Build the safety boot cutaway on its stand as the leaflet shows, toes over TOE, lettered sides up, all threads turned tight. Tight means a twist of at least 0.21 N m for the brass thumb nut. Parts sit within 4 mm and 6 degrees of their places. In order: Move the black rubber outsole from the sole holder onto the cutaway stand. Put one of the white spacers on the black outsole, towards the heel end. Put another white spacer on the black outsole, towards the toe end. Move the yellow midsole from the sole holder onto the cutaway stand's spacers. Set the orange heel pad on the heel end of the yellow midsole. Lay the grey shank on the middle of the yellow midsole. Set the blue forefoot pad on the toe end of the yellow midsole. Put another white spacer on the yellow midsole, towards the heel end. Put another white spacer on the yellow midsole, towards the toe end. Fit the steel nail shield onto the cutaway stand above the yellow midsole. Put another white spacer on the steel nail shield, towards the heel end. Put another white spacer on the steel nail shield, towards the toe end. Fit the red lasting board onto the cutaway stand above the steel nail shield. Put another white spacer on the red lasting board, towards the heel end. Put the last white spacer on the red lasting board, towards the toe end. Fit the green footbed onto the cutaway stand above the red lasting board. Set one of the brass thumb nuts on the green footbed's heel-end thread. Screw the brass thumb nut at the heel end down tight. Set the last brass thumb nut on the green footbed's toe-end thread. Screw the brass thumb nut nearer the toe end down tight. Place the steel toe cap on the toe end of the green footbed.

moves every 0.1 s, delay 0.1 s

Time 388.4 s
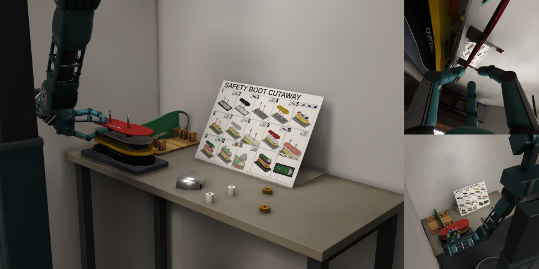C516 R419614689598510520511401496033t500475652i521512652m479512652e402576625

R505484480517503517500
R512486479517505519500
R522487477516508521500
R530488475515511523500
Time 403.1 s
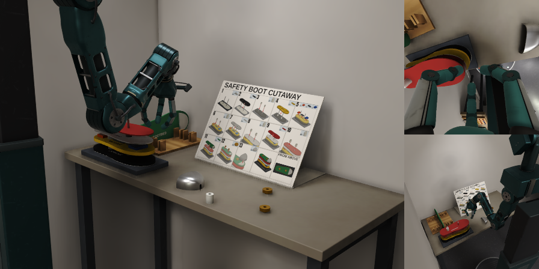C516 R470609663483598506492505400038t500473652i524514652m476514653e440586603

R535523450496521499500
R534522449496521499500
R534521448496521498500
R534520447496521497500
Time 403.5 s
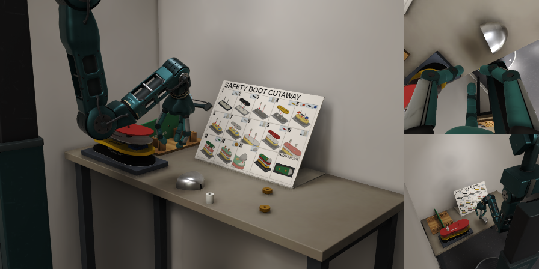C516 R483617645484599507466501406038t500473652i524514652m476514653e435588594

R533520447495520496500
R532519447495520495500
R533517446495519495500
R532516448495518494500
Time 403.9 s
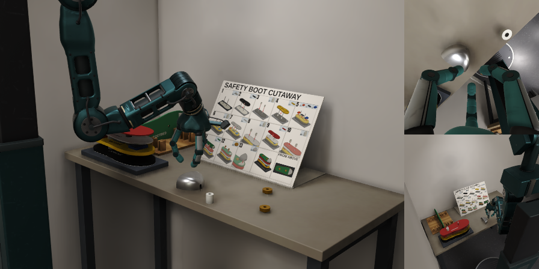C516 R496625624490599506441499420038t500473652i524514652m476514653e431588591

R530516452495515494500
R523516462496512495500
R516516476497507496500
R509512489498503497500
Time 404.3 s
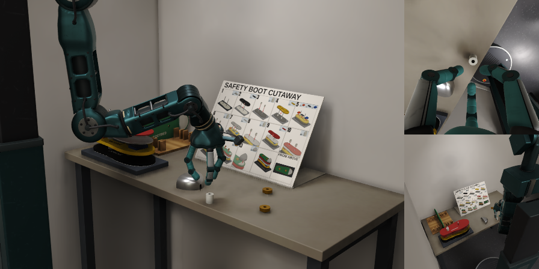C516 R509632603498600502423499436038t500473652i524514652m476514653e432588590

R504507496
hold
hold
R500500500
R500500500500501500500
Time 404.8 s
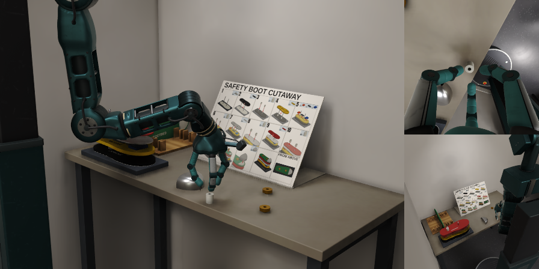C516 R510635601500600500422500437038t500473652i524514652m476514653e432588590

hold
hold
R501509502
R501518505
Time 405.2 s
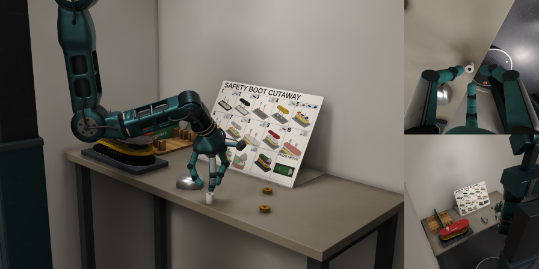C516 R510635601500600500422500438038t500473652i524514652m476514653e431588590

R501522504
R500520502
R500513500
hold
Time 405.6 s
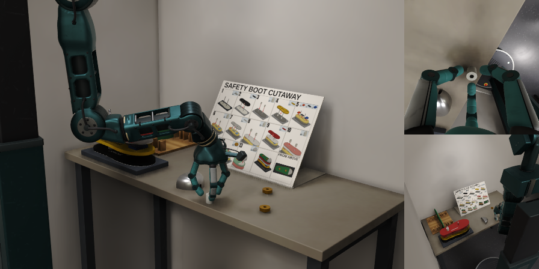C516 R511643602500600500422500438038t500473652i524514652m476514653e431588590

R500501500
hold
Rt500502500i498499500m503498500
Rt500504500i496498500m505497500
Rt500504500
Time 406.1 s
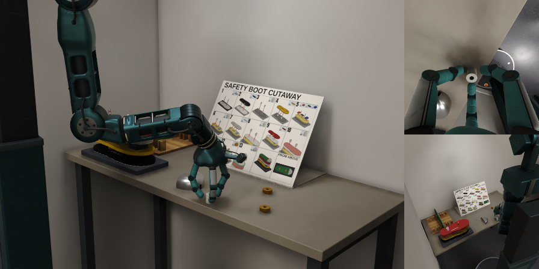C516 R511644602500600500422500438036t500474652i523513652m478513653e431588590

Rt500504500i496498500m505497500
Rt500504500i496498500m505497500
Rt500504500i496498500m505497500
Rt500504500i496498500m505497500
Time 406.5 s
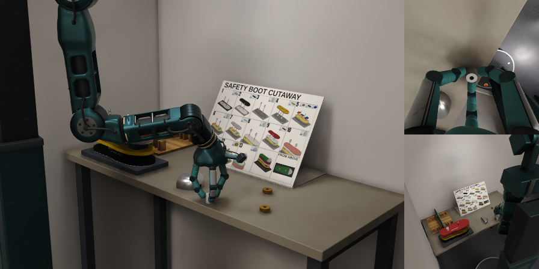C516 R511644602500600500422500438024t500479652i518511652m484510653e431588590

Rt500504500i496498500m505497500
Rt500504500i496497500m505497500
Rt500502499i496498498m504497497
Rt500506497i491495495m509495494
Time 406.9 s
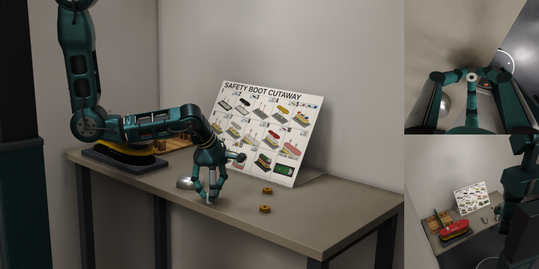C516 R511644602500600500422500438018t500482653i516509653m487508654e431588590

Rt500510495i486492492m514492491
R500498500t500510495
R500490500
R500480500i488493493
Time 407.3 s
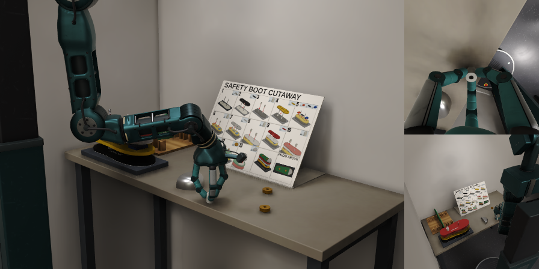C516 R511644602500600500422500438016t500482652i515508652m488507652e431588590

R499475502499499500500
R496474506499497500500
R490475517500493501500
R483477528501489502500
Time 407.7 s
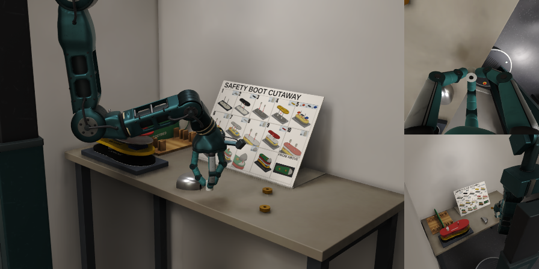C516 R510633604500600499424500436016t500483652i515508652m487507652e431588590

R475480539501484502500
R470482546501481501500
R466483550501480500500
R466483550502480499500
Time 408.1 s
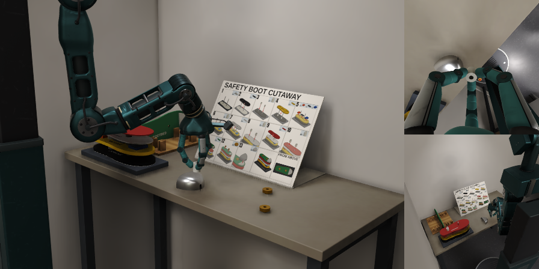C516 R499625620499600500440499420016t500483652i515508652m487507652e429588590

R466484549503480499500
R466484549504481499500
R465482549504481499500
R465480549504481498500
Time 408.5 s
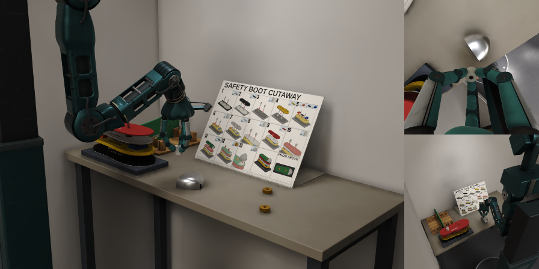C516 R485618640501600503464503407016t500483652i515508652m488507652e428588590

R466479548504481499500
R466479547504481500500
R466477547503481500500
R465476546502481500500
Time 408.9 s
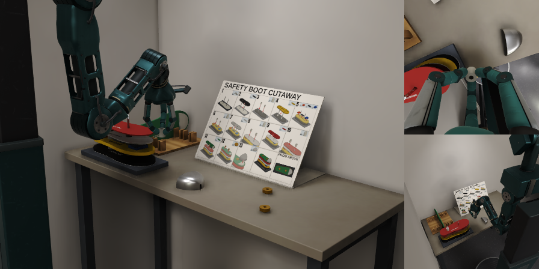C516 R471610660501600508491508401016t500483652i515508652m487507652e431588594

R464474544501481501500
R463473542499481501500
R462472539498482500500
R463473536496482500500t500510495i489492494m512492493
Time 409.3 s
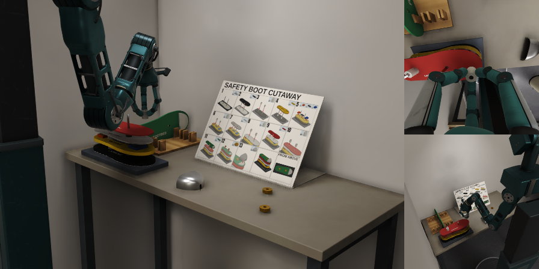C516 R458600675500600508514508401016t500483652i515508652m488507652e437586608

R468478529496484499500i489492494m512492493
R474485522496487499500i489492494m512491493
R483495513497492500500i489492494m512491493
R491503507498495500500i489492494m512491493
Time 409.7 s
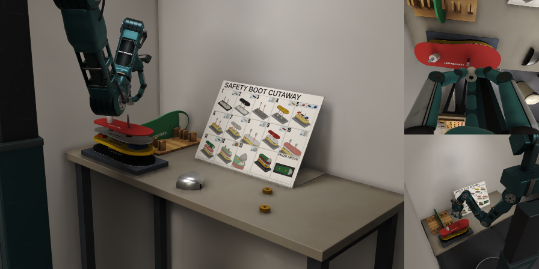C516 R443591688500600501538501407016t500483652i515508652m487507652e437580625

R497505502i489492494m512491493
Ri489492494m512491493
R500501500i489492494m512491493
Ri489492494m512491493
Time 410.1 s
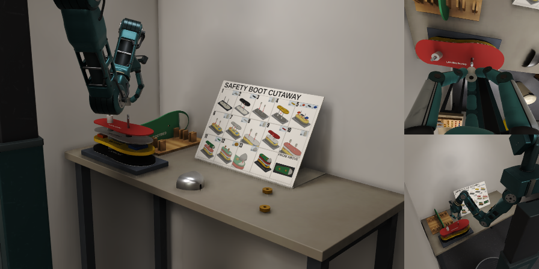C516 R442593689500600500540500408016t500483652i515508652m487507652e437580626

Ri489492494m512491493
Ri489492494m512491493
Ri489492494m512491493
Ri489492494m512491493
Ri489492494m512491493
Ri489492494m512491493
R500501500i489492494m512491493
R500507499i489492494m512491493
R501515498i489492494m512491493
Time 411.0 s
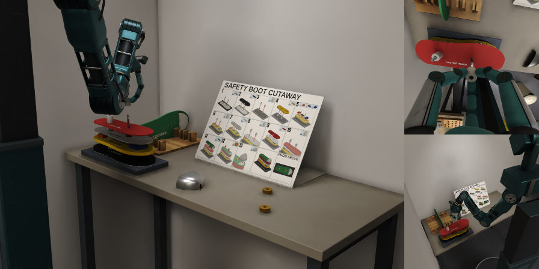C516 R442593689500600500540500408016t500483652i515508652m487507652e437580626

R501518498i489492494m512491493
R501517499i489492494m512491493
R500514500i489492494m512491493
R500511500i489492494m512491493
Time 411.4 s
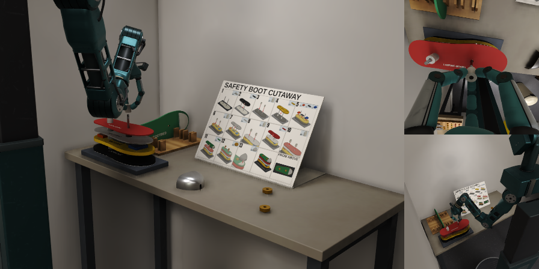C516 R442599689500600500540500408016t500483652i515508652m487507652e436582622

R500506500i489492494m512491493
Ri489492494m511491493
Ri489492494m511491493
Ri489492494m511491493
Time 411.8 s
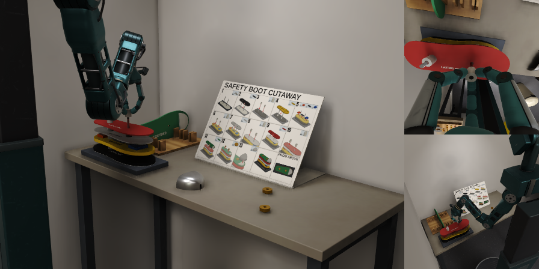C516 R442602689500600500540500408016t500483652i515508652m487507652e435582620

R500501500t500509496i490492494m510491494
R500508500t500507497i492493496m508492495
R500515500t500506497i494494496m507493496
R500519500i495495497m506494497
R500519500t500505498i495495497m505494497
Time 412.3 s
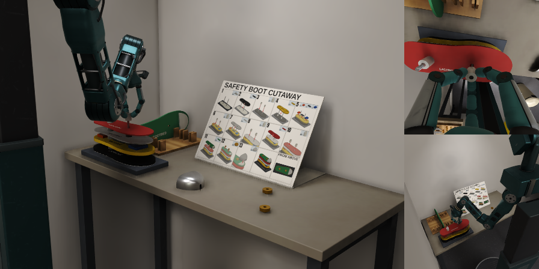C516 R442606689500600500540500408017t500482652i515509652m487507652e435583619

R500516500i496496498m505495497
R500511500i496496498m505495497
Rt500504498i496496498m504495497
Ri497496498m504495497
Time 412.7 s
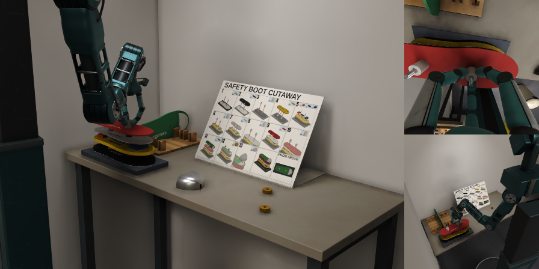C516 R442612689500600500540500408017t500482652i515509652m487507653e434584616

R500500500i497496498m504495497
Ri497496498m504495498
Rt500503499i498497499m503496499
Rt500501500i499499500m501499500
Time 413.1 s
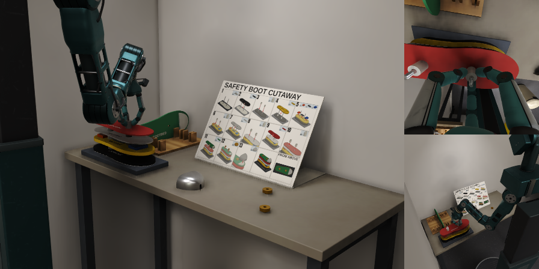C516 R442612689500600500540500408017t500482652i515509652m487508652e434584616

Rt500499500i501500500m499500500
Rt500499500i501501500
Rt500498500i502501500m498501500
Rt500497500i502501500m498501500
Rt500494500i505503500m494504500
Rt500494500i506503500m492505500
hold
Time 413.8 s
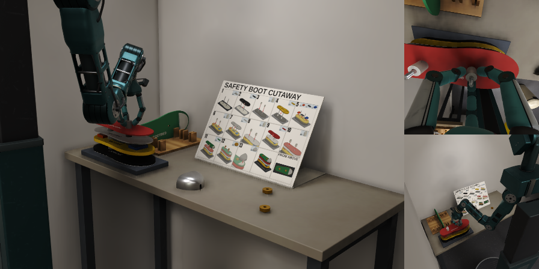C516 R442612689500600500540500408025t500477652i519511653m484509653e434584616

hold
Rt500499500
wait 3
R500498500
R500490500
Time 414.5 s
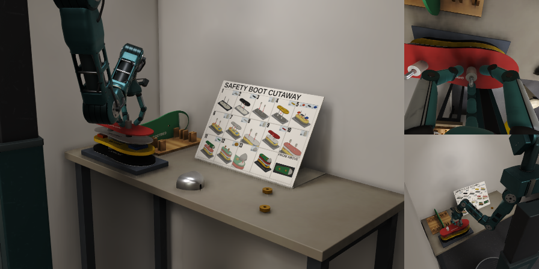C516 R442612689500600500540500408037t500473652i523513653m477513653e434584616

R500480501
R498472505501499499500
R497469510503498496500
R496476518505496493500
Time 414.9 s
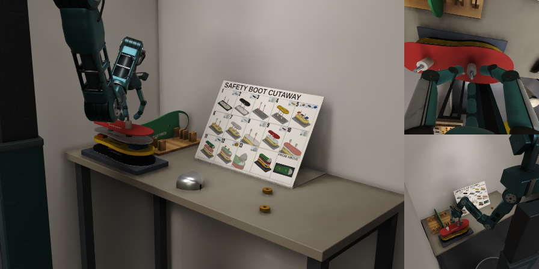C516 R442605690501600501541500409037t500473652i523513653m477513653e435583619

R498486526508494491500
R502499537510493488500
R507510545512491484500
R513519550514490481500
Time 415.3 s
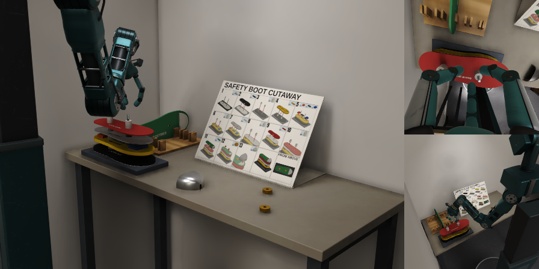C516 R441599698510599509546503411037t500473652i523513653m477513653e433581625

R518524550515489479500
R522527549516489477500
R523527548517489475500
R522525545518490475500
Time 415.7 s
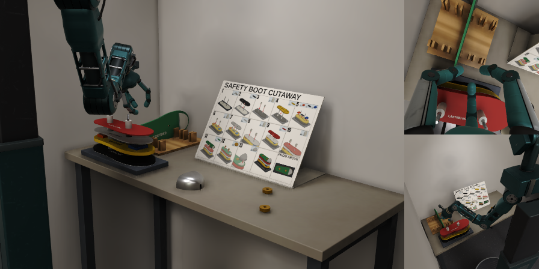C516 R449607721536587533561504421037t500473652i523513653m477513653e432580626

R520521540517491478500
R515518529512494485500
R511514517507497492500
R506509508
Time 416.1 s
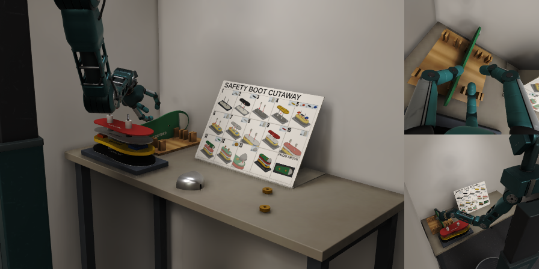C516 R457616738554565554571500429037t500473652i523513653m477513653e431579629

R502505503502499499500
hold
hold
hold
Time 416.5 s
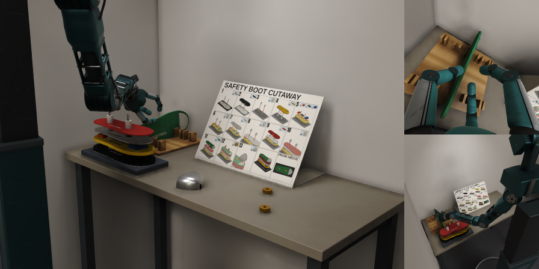C516 R459618740555561557572501430037t500473652i523513653m477513653e432578630

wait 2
R500504504t500504501i495497500m505497500
R500509509
R501513511500500499500t500505500
R503516509t500507498i492496497m508495497
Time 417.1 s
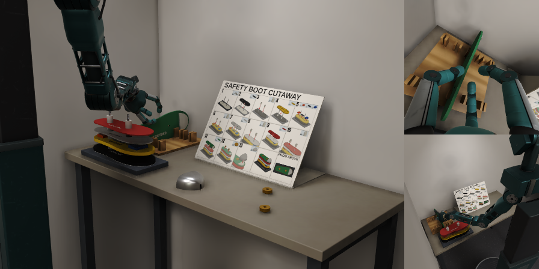C516 R459620742555561557572501430031t500476653i520512653m480512653e432577632

R504515507t500502500i499500500m500500499
R505513504
R503508502m497502501
Rt500499500
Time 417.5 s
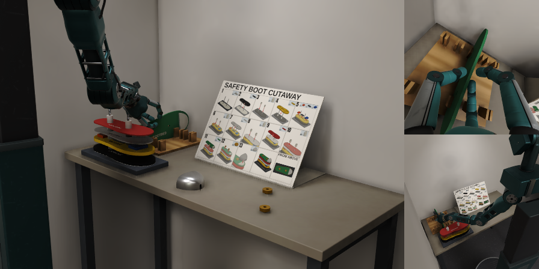C516 R460626745556561557572500430023t500480653i517510652m483510652e433574636

hold
hold
hold
Rt500503500i497499500m502499500
Rt500505500i496497500m504498500
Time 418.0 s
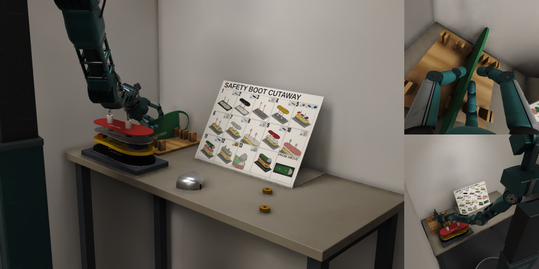C516 R460627745555561557572500430026t500479653i518510653m481511652e433574637

Rt500505500i495497500m504498500
Rt500505500i495497500m504497500
Rt500505500i495497500m504497500
Rt500505500i495497500m504497500
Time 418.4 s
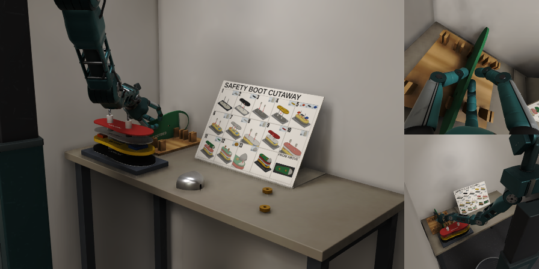C516 R460627745555561557572500430016t500484653i513508653m485509653e433574637

Rt500501500i495497500m505497500
Ri494497499m505497500
Ri493496499m500500499
Rt500515493i485491490m513492491
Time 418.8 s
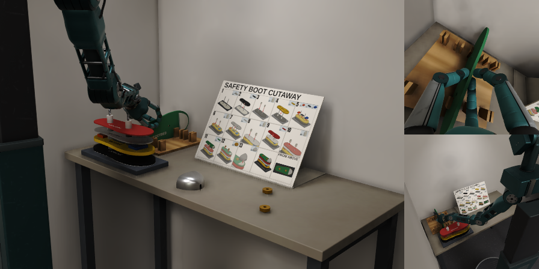C516 R460626745555561557572500430008t500485654i509505654m490506653e433574637

Rt500526485i474485479m525485480
Rt500534477i467480466m533481470
R500498500t500533477i468481468m530482473
R500489500
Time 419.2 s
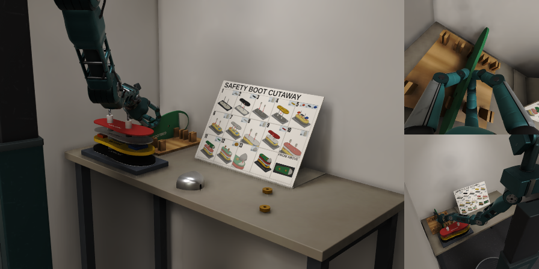C516 R460627745555561557572500430000t500487653i505503652m494503650e433574637

R500478500t500532478i469481469m530482471
R500469500i469481469
R499465499
R494464499503499500500i469481469
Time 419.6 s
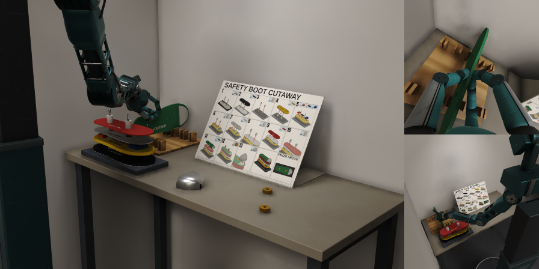C516 R460619745555561557572500430000t500487653i505503652m494503650e433575635

R487465499508497499500i470481469
R478464495514496498500i470480470
R470462489517494497500i470480470
R465462482518494496500i470480470
